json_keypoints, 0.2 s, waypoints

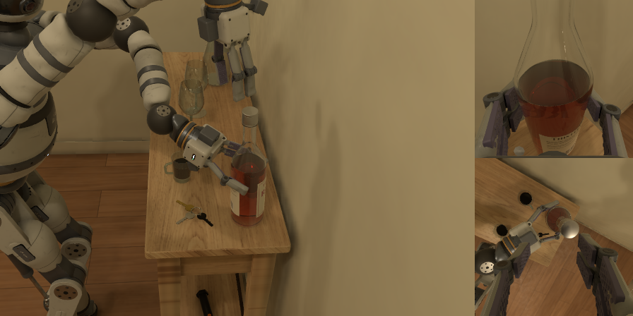R 492 -255 355, 16 -1 -99, 46 -89 8, 63. L 541 -266 135, 80 -51 -30, -56 -83 -8, 74. Camera 379 -1049 780, 13 79 -60, 99 -12 6
{"right": {"points": [472.7, -254.2, 473.0, 472.9, -218.6, 351.1, 510.8, -292.1, 358.0]}, "left": {"points": [445.1, -204.9, 172.0, 515.0, -305.4, 131.6, 567.7, -227.6, 139.2]}}

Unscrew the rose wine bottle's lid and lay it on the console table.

{"right": {"points": [473.1, -254.6, 472.7, 473.3, -219.1, 350.8, 511.2, -292.5, 357.6]}, "left": {"points": [445.9, -206.0, 170.4, 520.5, -299.9, 131.3, 564.0, -235.7, 137.6]}}
